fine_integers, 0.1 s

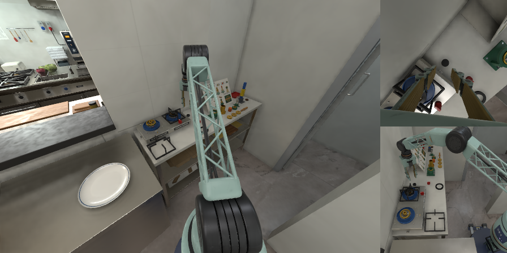R 754 -728 135, 0 2 -100, -94 -33 0, 54. Base. Camera 33 142 758, 48 -62 -62, -79 -62 0
75421,-72764,13550,-25541,18091,192,5390,0,0,0

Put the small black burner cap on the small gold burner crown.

75243,-73725,8674,-25023,19014,-31,5390,12,20,-1
